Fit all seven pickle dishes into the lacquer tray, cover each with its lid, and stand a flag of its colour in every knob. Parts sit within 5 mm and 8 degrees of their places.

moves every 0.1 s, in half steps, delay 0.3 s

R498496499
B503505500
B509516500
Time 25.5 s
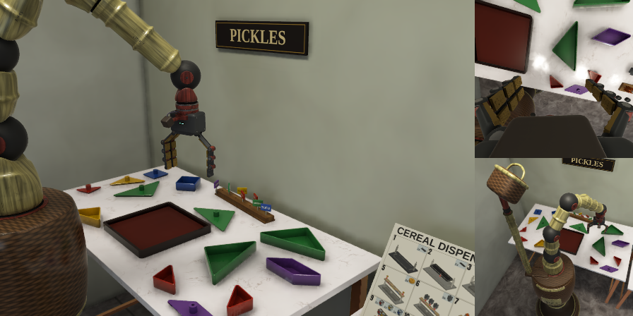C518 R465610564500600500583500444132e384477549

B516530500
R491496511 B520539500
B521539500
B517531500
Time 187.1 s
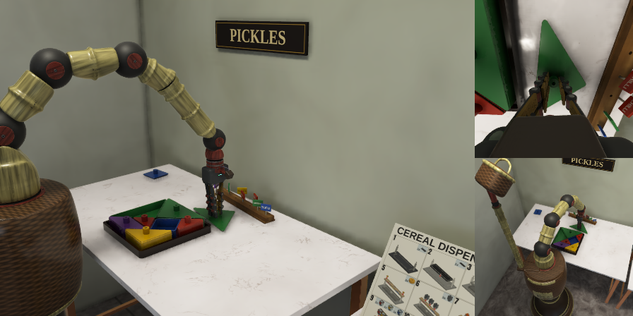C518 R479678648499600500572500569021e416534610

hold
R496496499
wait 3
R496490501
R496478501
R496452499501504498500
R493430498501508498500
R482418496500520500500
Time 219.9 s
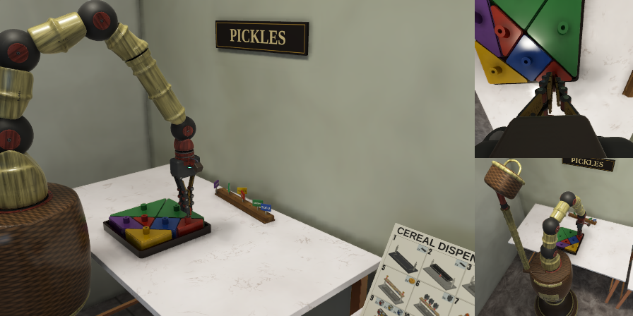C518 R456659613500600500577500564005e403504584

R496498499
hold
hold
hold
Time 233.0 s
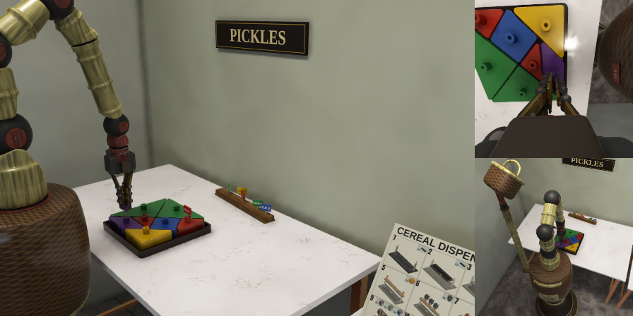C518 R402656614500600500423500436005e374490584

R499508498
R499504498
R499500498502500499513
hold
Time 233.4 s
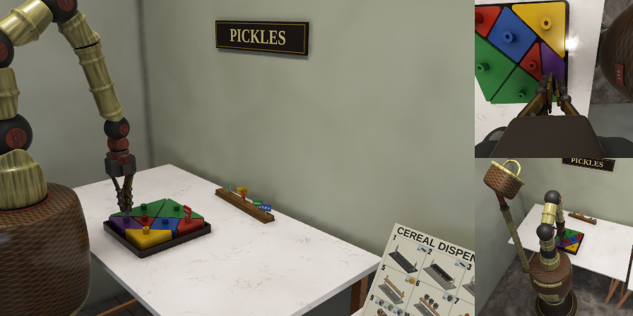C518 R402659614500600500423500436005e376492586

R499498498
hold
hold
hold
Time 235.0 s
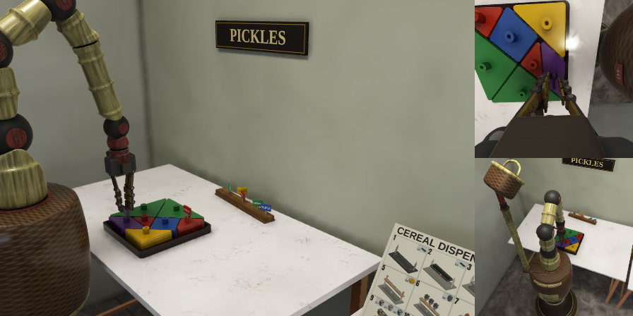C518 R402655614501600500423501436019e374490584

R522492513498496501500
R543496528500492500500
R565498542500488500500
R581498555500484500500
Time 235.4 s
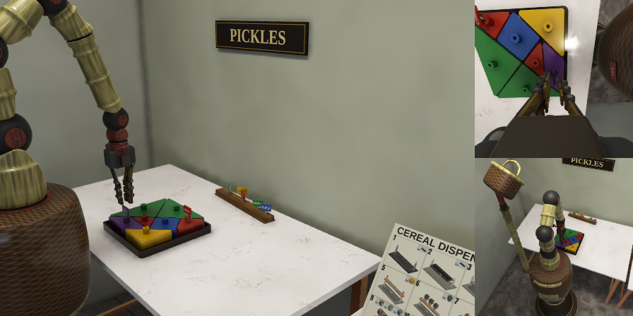C518 R403650615501600500424501435016e371487581

R591498560500480500500
R594498564500478500500
R594498564502480499500
R596498563501480498500
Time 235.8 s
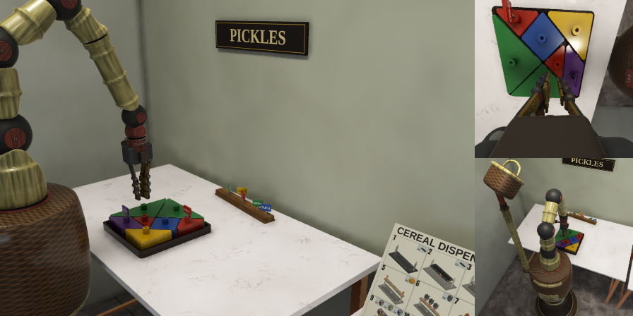C518 R417651625500600500430500428016e378491586

R593498562501480498500
R593498562501478498500
R594496564502478499500
R594498564500480500500
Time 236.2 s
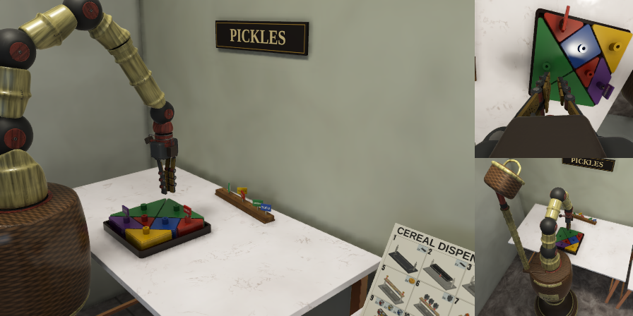C518 R438651639500600500442499418016e390498594

R594498564501480498500
R592498564501480498500
R592496564501480498500
R591496562501480498500
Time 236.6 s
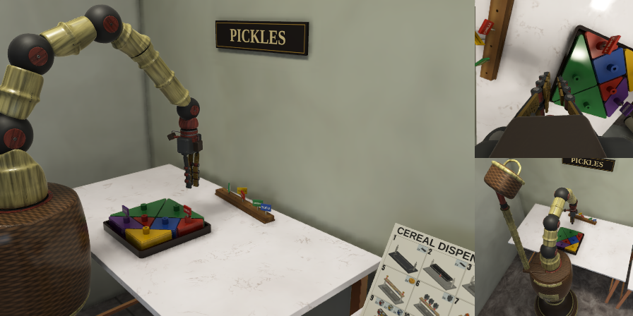C518 R458651652499600499455499411016e401507602

R591498562501478498500
R591498562501478498500
R587502561501480498500
R582508557501482498500
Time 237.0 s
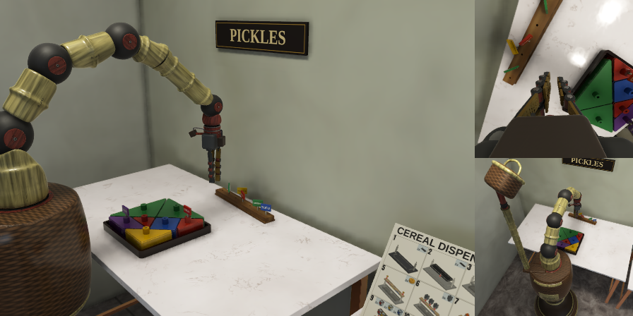C518 R478651666499600499469499405016e412520609

R566522546501484498500
R551536536502486499500
R532540525501490498500
R516536514501494498500
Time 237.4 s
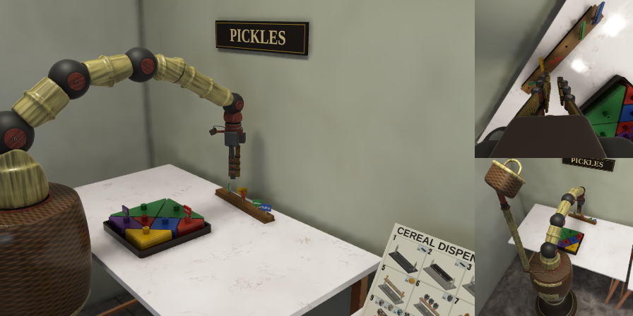C518 R497652679499600499483499401016e422538617

R504520507
R498508501
R498500499
hold
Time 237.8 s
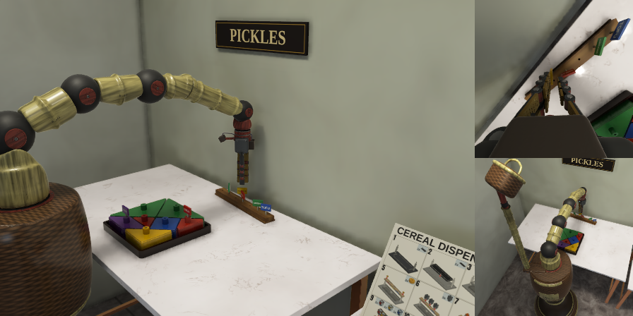C518 R504661683499600499490499401016e427556620

hold
hold
hold
hold
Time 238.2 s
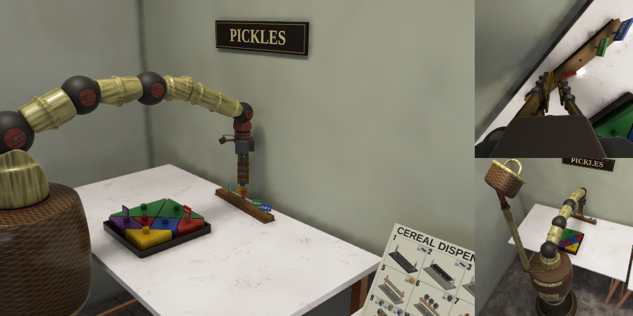C518 R505662684500600499490499401016e428558621

R493494498
R491492498
hold
R493496498
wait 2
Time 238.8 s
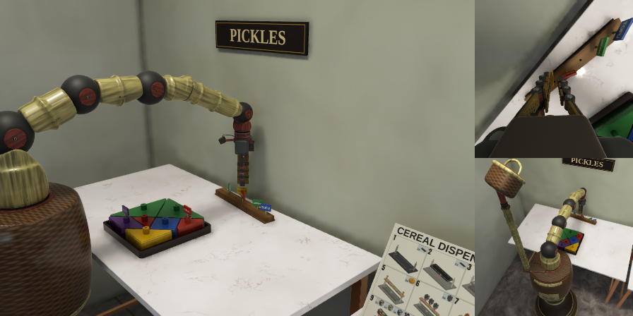C518 R504662684500600499490499401016e428557621

R494502502502498499500
R493508504502496499500
R493510504500496500500
hold
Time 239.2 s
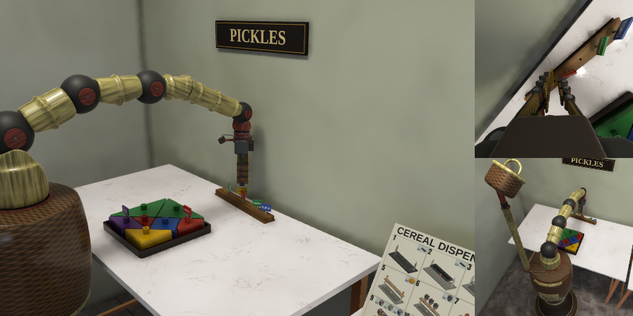C518 R504662684500600499490499401016e427557621

R496500499
hold
hold
hold
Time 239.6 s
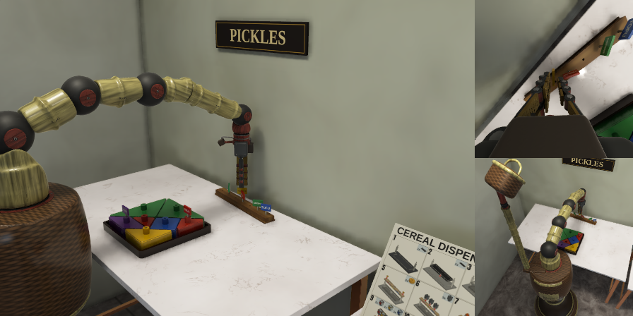C518 R504664685499600500492500400016e427559621

R498496499
R498498501
R498508499
R495516497500500500497
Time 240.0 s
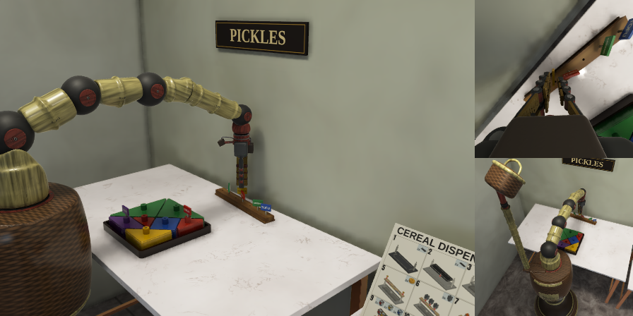C518 R503664685499600500492500400016e427558621

R495518497
R496514499
R496510499
R495508497
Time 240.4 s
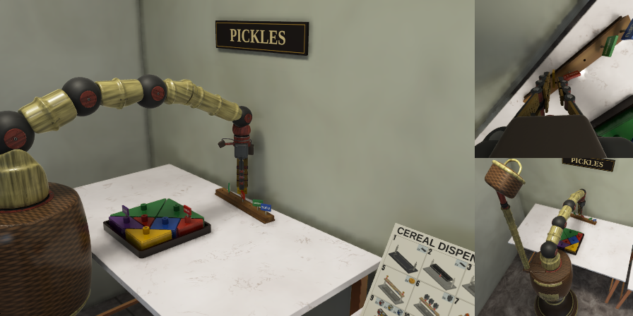C518 R504667685499600500492500400016e428561621

R497504497
hold
R496496499
R496494499499500498487
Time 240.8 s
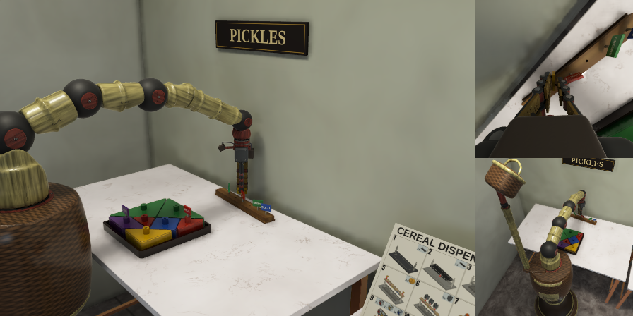C518 R504670685499600500492500400013e428563622

hold
hold
hold
hold
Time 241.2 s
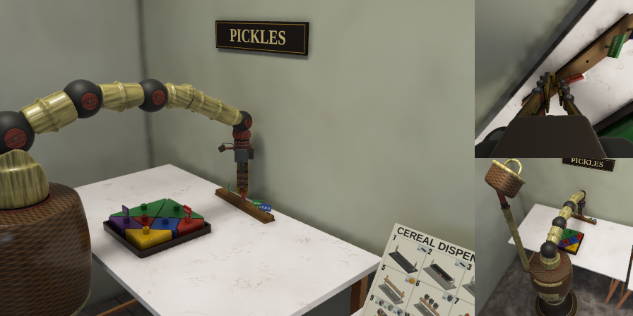C518 R504670685500600499492499400013e428563622

hold
hold
hold
hold
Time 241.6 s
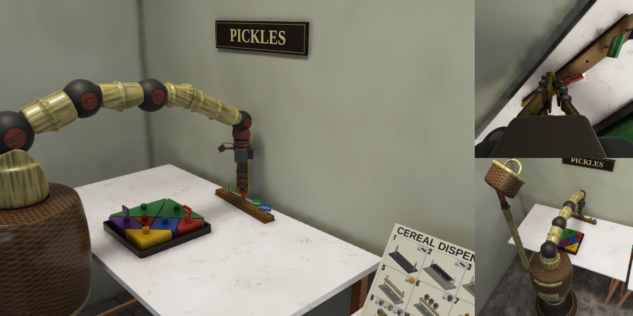C518 R504670685500600499492499400006e428563622

hold
R495488497
R495478497
R496452499
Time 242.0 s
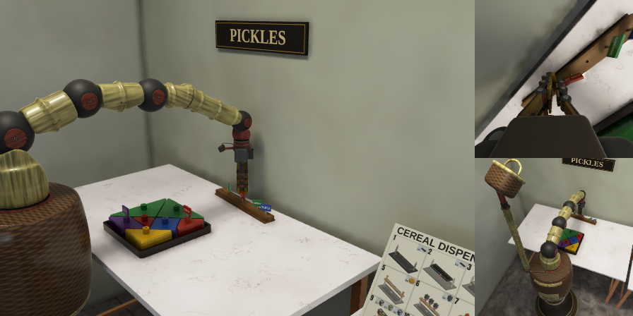C518 R504670685500600499492499400005e428563622

R493428496
R486408487500504500500
R474406474500506500500
R460416453501510502500
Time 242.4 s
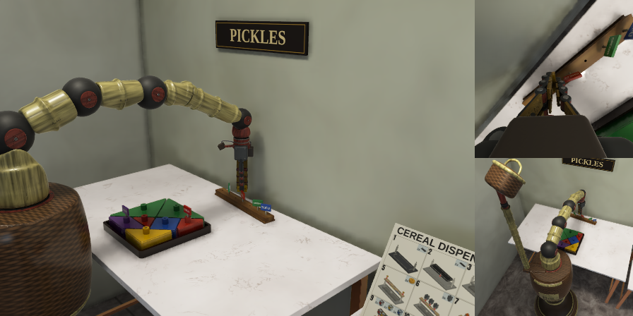C518 R504667685500600499492499400005e427560621

R445428436501514502500
R434452423499518502500
R427468414498520501500
R422486409498522501500
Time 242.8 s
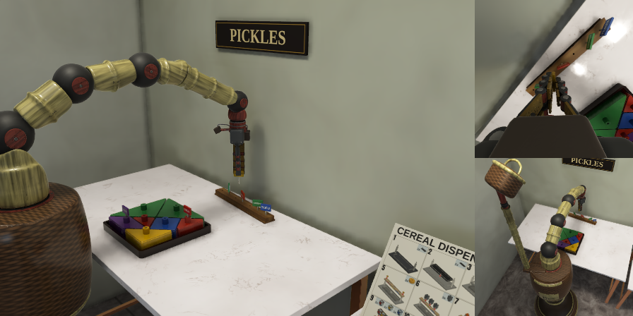C518 R498647678500600500486501401005e421533614

R424492409498522501500
R424498409499522502500
R424498409499522502500
R422498409499520502500
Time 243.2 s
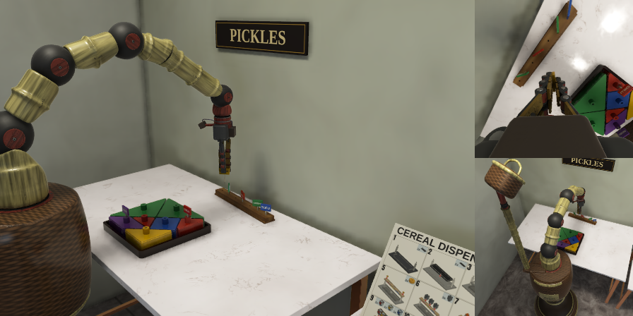C518 R485642662501600501474501403005e413517606

R422496409498520501500
R422496409498522501500
R424496409499522502500
R424498409499522502500
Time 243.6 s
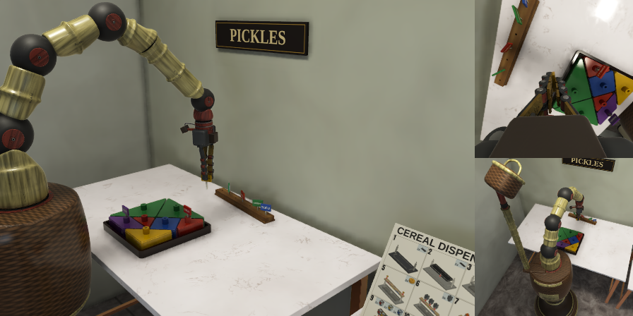C518 R466642641501600501458501409005e401501593

R424498411498522501500
R424498411498520501500
R424496409498520501500
R427496412499522502500
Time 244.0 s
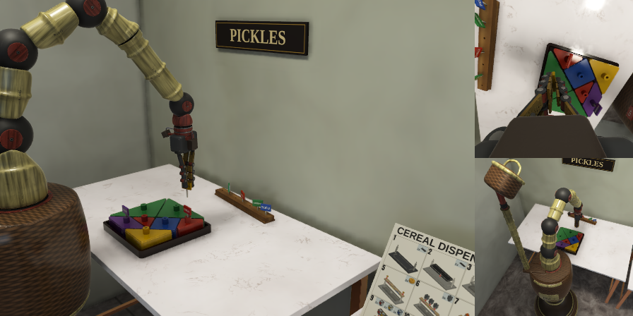C518 R452642625500600501445501416005e394495585

R430498415499522502500
R439506427498518501500
R448518439498516501500
R464528458498512501500
